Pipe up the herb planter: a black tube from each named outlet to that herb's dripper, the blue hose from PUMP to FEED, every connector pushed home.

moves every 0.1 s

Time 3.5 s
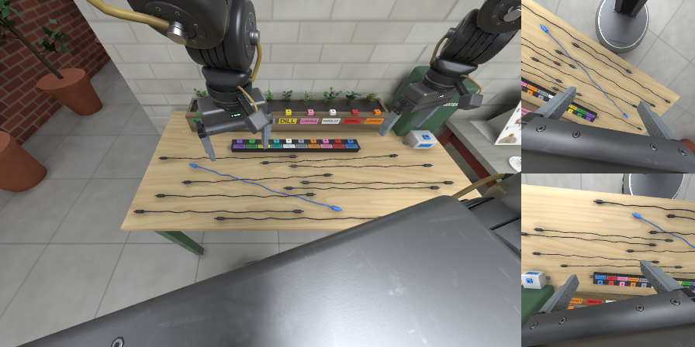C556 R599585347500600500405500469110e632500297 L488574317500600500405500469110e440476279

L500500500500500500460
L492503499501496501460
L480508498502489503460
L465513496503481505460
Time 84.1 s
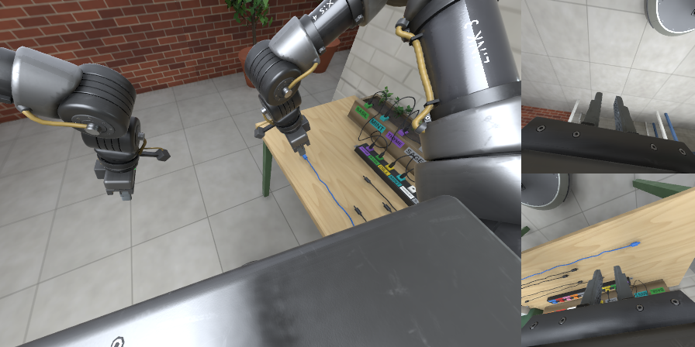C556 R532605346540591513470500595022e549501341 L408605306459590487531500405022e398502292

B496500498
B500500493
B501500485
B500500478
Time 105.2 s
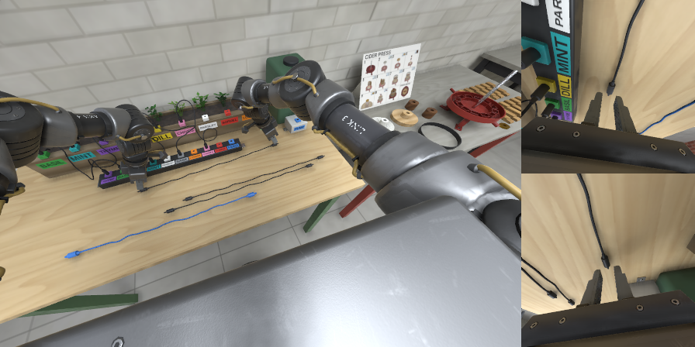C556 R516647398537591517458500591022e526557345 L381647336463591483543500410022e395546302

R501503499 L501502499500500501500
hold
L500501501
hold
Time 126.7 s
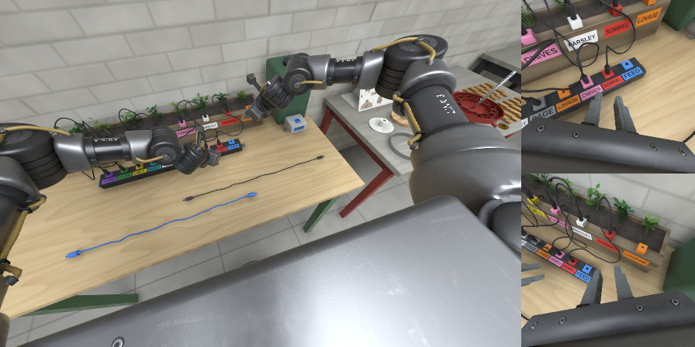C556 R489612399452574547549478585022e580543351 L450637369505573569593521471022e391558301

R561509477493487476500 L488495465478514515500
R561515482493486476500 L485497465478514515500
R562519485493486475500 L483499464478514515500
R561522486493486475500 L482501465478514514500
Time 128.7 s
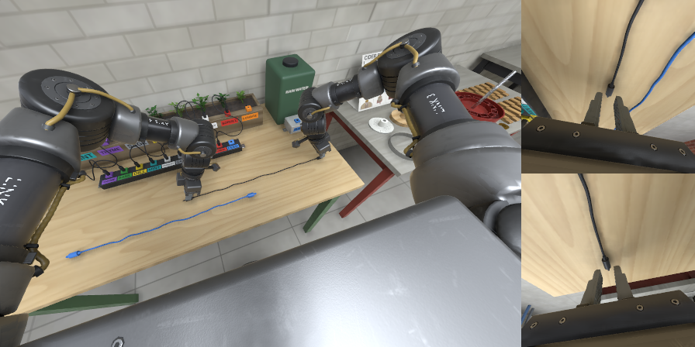C556 R567649379539591515464500593022e579544351 L429649326460590485536500407022e421545311

R499507499 L500507499500501499500
R500514499500501499500e498516501 L501514499
R500516499e500518501 L501515500
R500514500e501515499 L501513500
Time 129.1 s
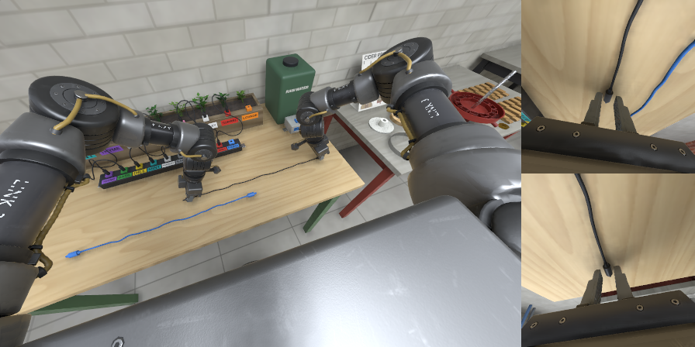C556 R567653379540590515465500594022e579549351 L430653326461591485535500406022e422548312

R500507500e503508499 L500507500
L500502500500500500500
hold
hold
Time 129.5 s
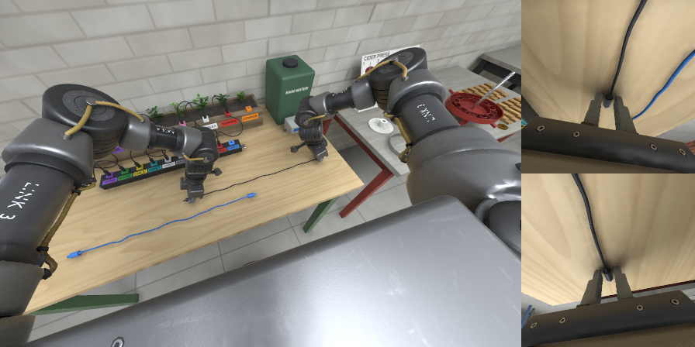C556 R567657379540590515465500594022e579552351 L430657326461591485535500406022e423550312

R500500500500500500478 L499500500500500500478
hold
hold
hold
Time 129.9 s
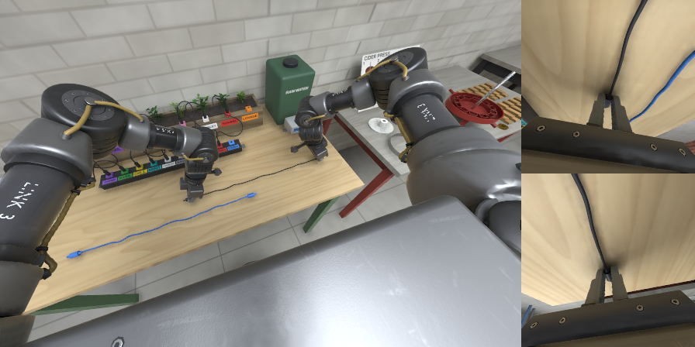C556 R567657379540590515465500594012e579552351 L430656326461591485535500406012e423550311

hold
hold
R498486501501502504500 L500488501503498498500
R494471503502505509500 L499474504507495495500
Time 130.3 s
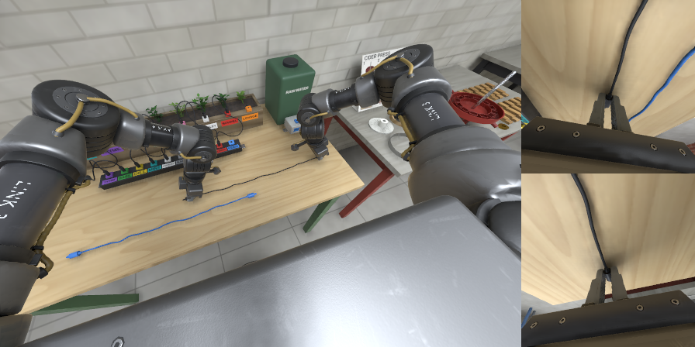C556 R567653379537592515467498594012e581550350 L429653326463592487537502407012e421549311

R485457508504508515500 L497460510512491491500
R475451513505511519500 L495453517517488488500
R468448517505513522500 L493450523519486487500
R465451520506514524500 L491452527520486486500
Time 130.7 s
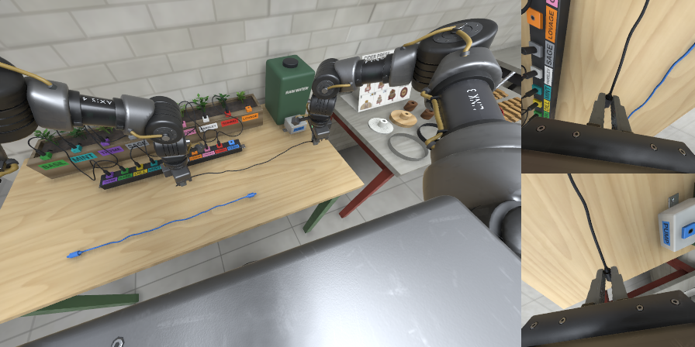C556 R556632385512598518486484598012e593539347 L427634335480598506554516418012e403533305

R461455523506514524500 L490455533520486486500
R457460525506514524500 L489459538520486486500
R452468527506514524500 L488465542520486486500
R450473529506514524500 L486469546521486486500e470497479
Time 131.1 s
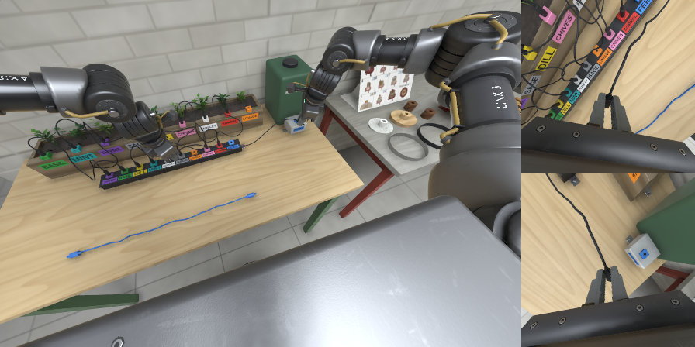C556 R537616396482595527514475596012e598535344 L422617352496595532574525438012e385525294

R449478530506514523500 L485474548521486486500e474503482
R447481530507514524500 L485477549521486486500e478510486
R446483530507514524500 L486480551521486486500
R447484530507514524500 L488486550521486486500
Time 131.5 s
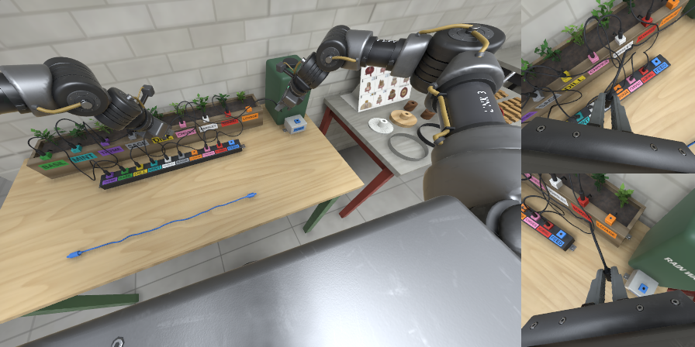C556 R515608409459581541542477588012e594539346 L416607373504580559590523462012e376528288

R448486532507514524500e484518507 L497503544521486486500
R449488534507514524500 L508523534521486486500
R452496539507514524500 L515540518522486486500
R458506543506514523500 L517550502521486487500e498565498
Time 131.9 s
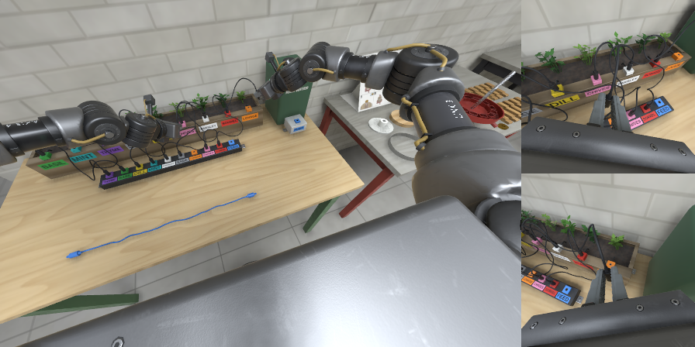C556 R494604424444560557565489575012e585548349 L419617384504558581599511488012e373547288

R468523541506513522500 L514556493519487488500e503564497
R478535534506511519500 L510554491516490489500
R490536520504507512500 L506542493509494494500
R497527508 L504527495
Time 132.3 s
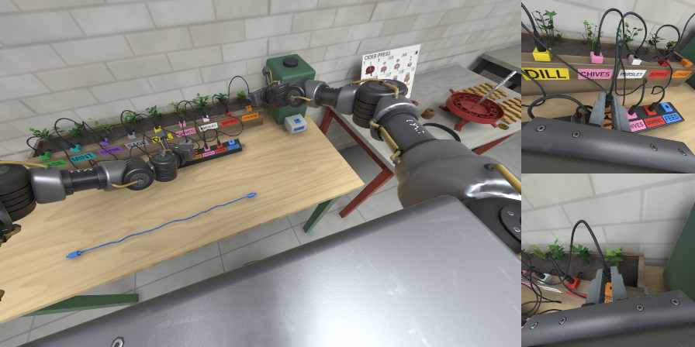C556 R486614436441544567575500566012e574566350 L422635382499542591600500502012e376569287

R500516500 L503514497501500500500
R500509498 L501507497
L501503498
hold
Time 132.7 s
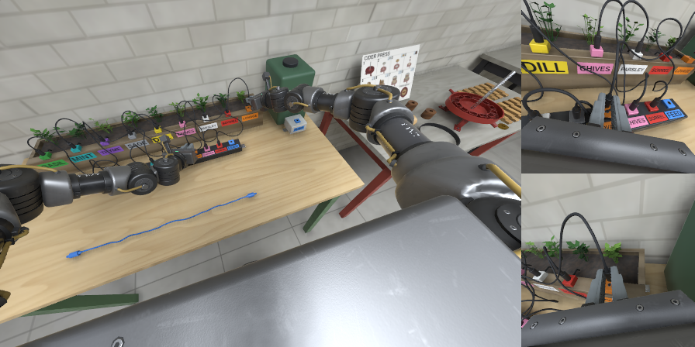C556 R486619436441543568575500566012e573570350 L423639382499541591600500502012e377572287

hold
hold
L503500496
L505500493501500500500
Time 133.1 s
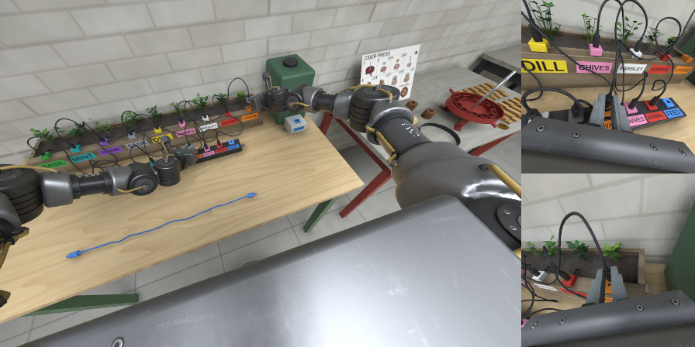C556 R486619436441543568575500566012e573570349 L423639381499542591600500501012e377573287

L505503493
L503505496
L502506499
L501506500
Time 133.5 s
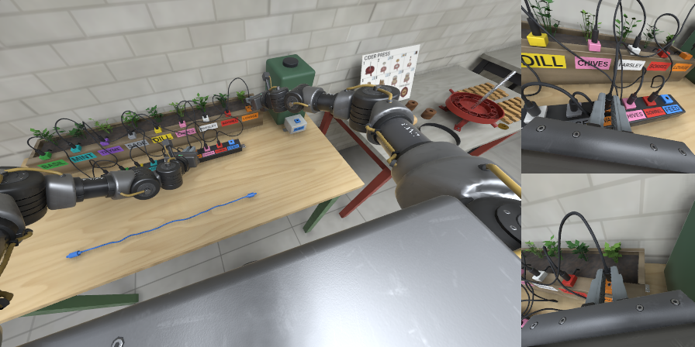C556 R486619436441543568575500566012e573570350 L425641379498541591600500502012e377574287

L499504502
L498501506
L496501512
L495501516
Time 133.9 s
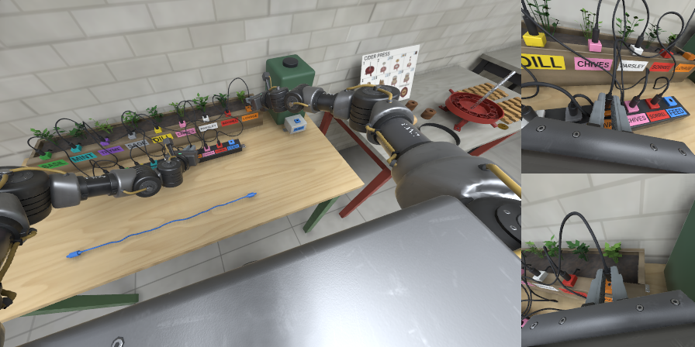C556 R486619436441543568575500566012e573570350 L424641383499541591600500501012e379575288

L494501518
L491500520
L495495513
L500488501
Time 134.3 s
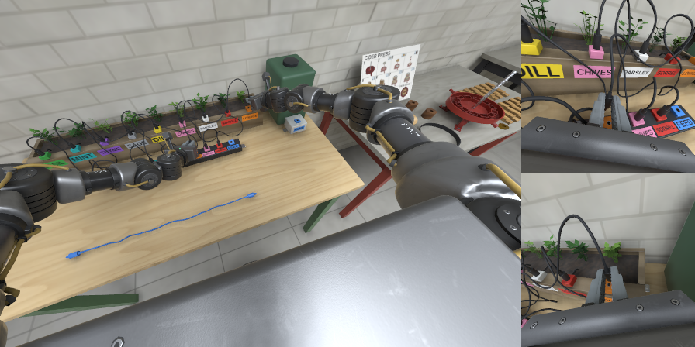C556 R486619436441543568575500566012e573569349 L422640388499541591600500502013e381575289

L502487490
L504493484
L502500485e496496498
L501504490e498499498
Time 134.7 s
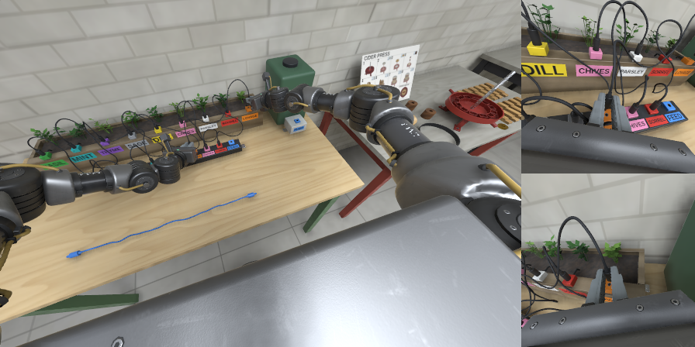C556 R486619436441543568575500566012e573570350 L423638383499541591600500502012e378573288

L500503495
hold
L500500498
L500500499
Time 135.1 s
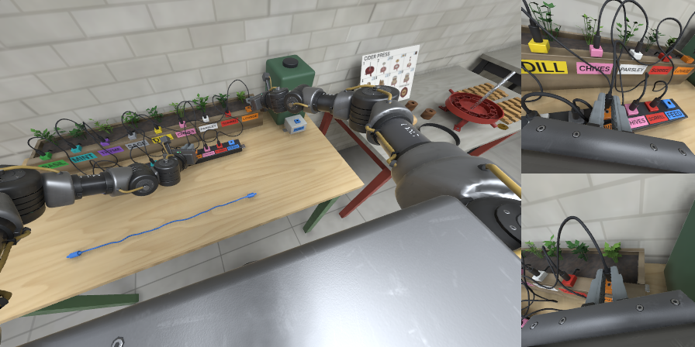C556 R486619436441543568575500566012e572570349 L423639382499541591600500502012e377573287

hold
hold
hold
L500499500505500500500
L501499500509500500500e504516497
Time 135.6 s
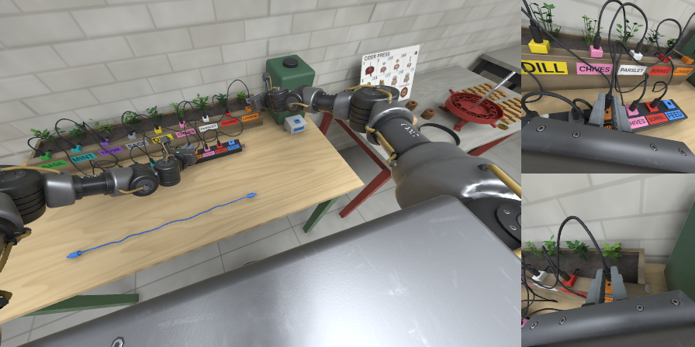C556 R486619436441543568575500566012e572570349 L423639382499539592600500502012e377574287

L500500499512500500500e505525494
L500499499513500500500e507529493
L499500500512500500500
L499499500510500501500e508522495
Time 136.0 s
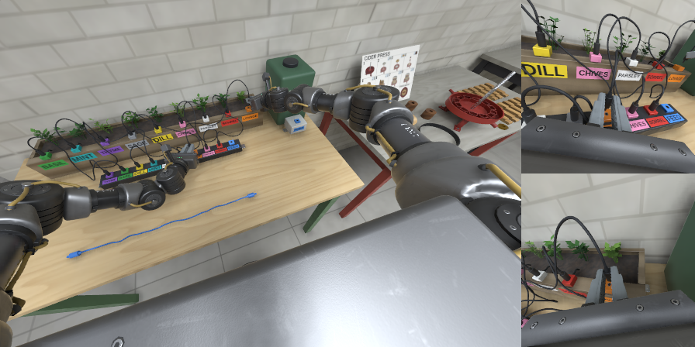C556 R486619436441543568575500566012e573570349 L423639382499525597600500501012e380584285

L500499499506500501500
L500500499503500500500
L500500500
hold
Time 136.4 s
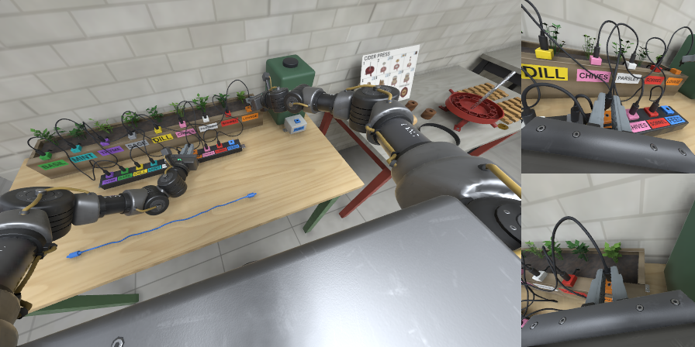C556 R486619436441543568575500566012e573570349 L423639381499517599600500501012e382588284

hold
hold
R498503498502500501500 L503502499
R496505496 L506504499500499500500
R497507497501501501500 L505506499
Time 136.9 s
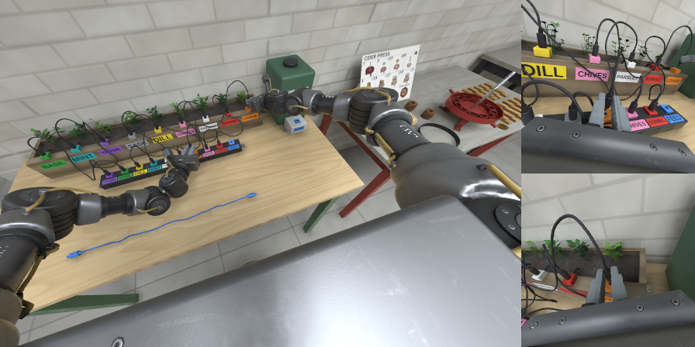C556 R485620435440542569575500566012e573571349 L424640381498517599600500502012e383589284

R499507499 L502507500
R500510500500500500500 L500509500499500500500
R500513501499499499500 L499511500498500500500
R500518501497499497500 L499515500497500500500
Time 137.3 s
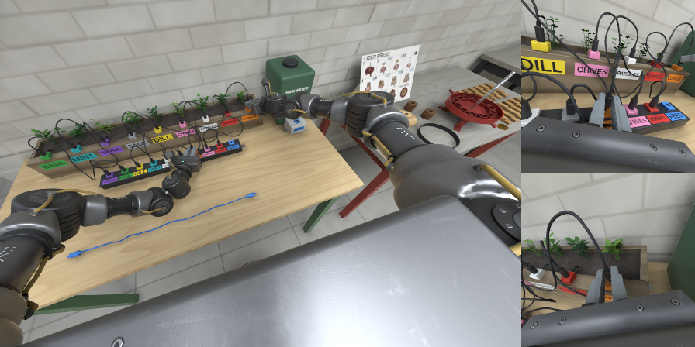C556 R485623436440541569576500565012e571573349 L424642382498517598600500502013e384591285

R500525502496500496500 L499520501495500501500
R501529503495500496500 L499523502494500501500
R501533503495500496500 L499526502
R501533503494500495500 L499526502493501501500
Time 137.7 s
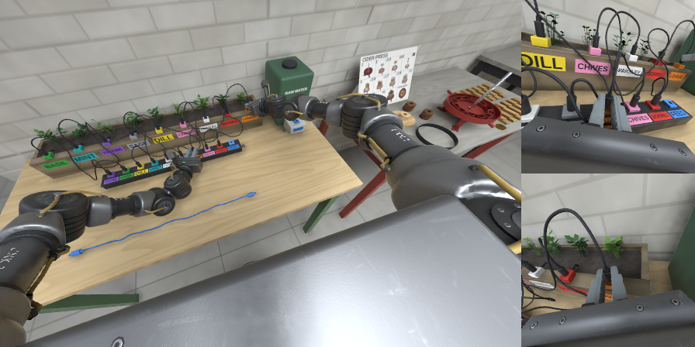C556 R484625438440541569575500566012e568576351 L424645384497518598600500503013e385593287

hold
hold
L498523501494500501500
R501525502495500496500 L499520501495500501500
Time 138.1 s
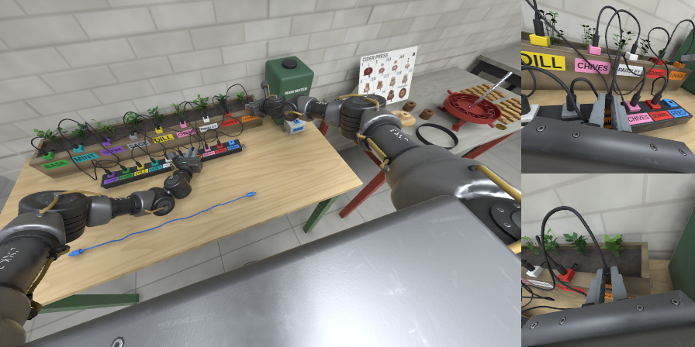C556 R484626438440542569576500565012e567576351 L424645384498518598600500502012e385593287

R501514501498500498500 L499511501498500500500
R500504500500500500500 L500503500500500500500
R500499499501500500500 L500499500501500500500
R500497499 L501497500
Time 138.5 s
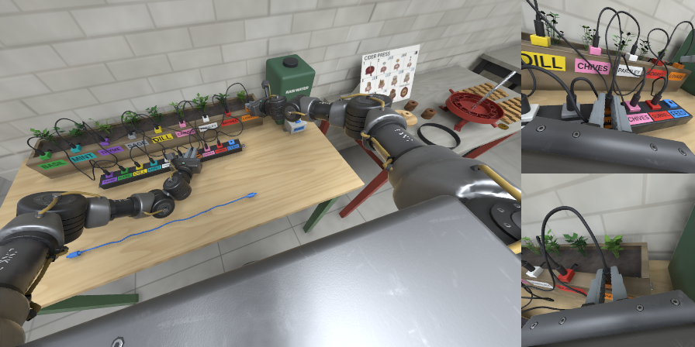C556 R484625435440540569576500565012e571575348 L424644381498517599600500502012e385593283

R500500500 L500499500
R500503500499500500500 L500502500499500500500
hold
hold
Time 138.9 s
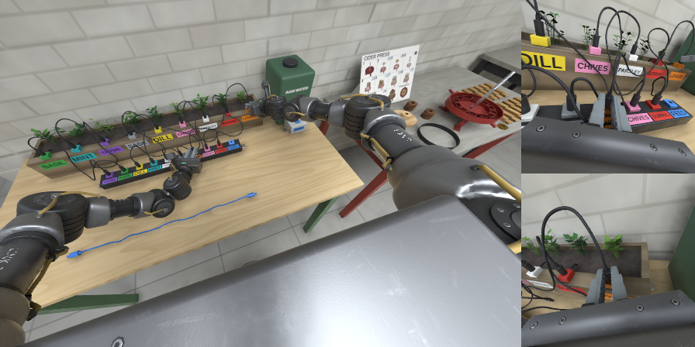C556 R484625436440541569576500565012e571575349 L424644382498517598600500502012e385593284

hold
R500500501500500500500
hold
hold
hold
R500500500
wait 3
R500500500500500500513 L500502500500501500512
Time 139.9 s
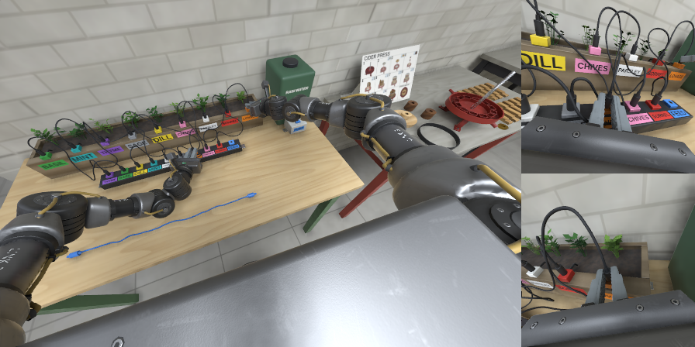C556 R484625435440541569576500565012e571575348 L424644381498517598600500502012e385593284

hold
hold
hold
L500500499
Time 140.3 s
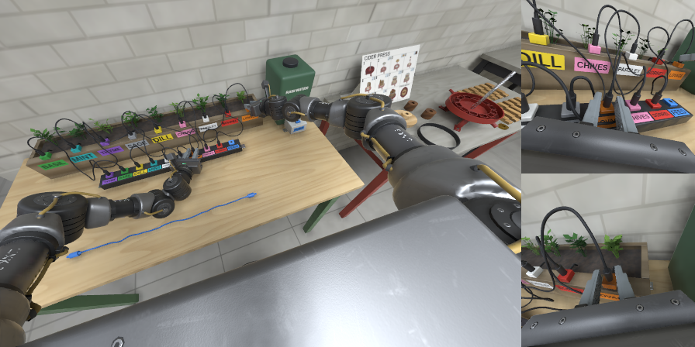C556 R484625435440541569576500565025e571575348 L424645381499517598600500502024e385593284

R506497493499499498500 L500498489498500501500
R514493483499498496500 L500496475496501503500
R523485472498494490500 L496493459490505507500e465484479
R530480463495490483500 L491491446483510511500
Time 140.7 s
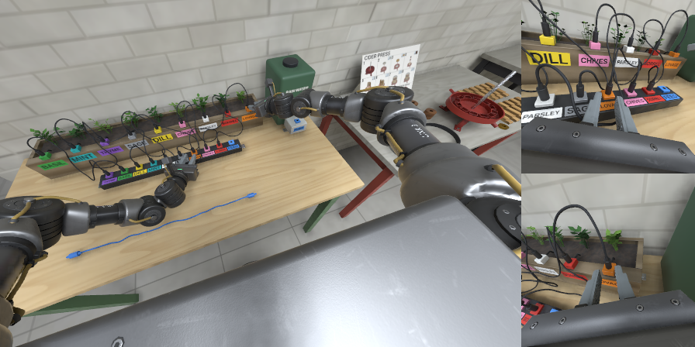C556 R490623428441546566573496568025e580570348 L424644371500525597600505499024e377589279

R532476457494487478500 L482490440479512514500e445459462
R530479452494486476500 L474493440478513515500
R525486448493486476500 L466496445477513516500
R518494444493486476500 L460499450476513516500e466446465
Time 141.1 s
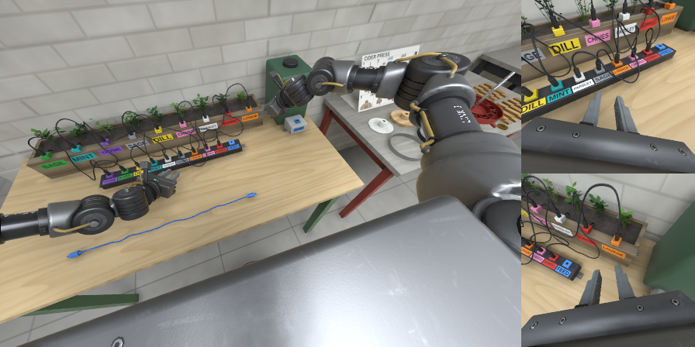C556 R503614406450572549552479583025e593551347 L412641345508558581593524473024e356569264

R508503442493486476500 L454501452476512516500e476453468
R498511441493486475500 L451501452476512516500
R491516442493486476500 L451501453476512515500e488465476
R486520442493486475500e446481511 L450501453475512516500e491472480
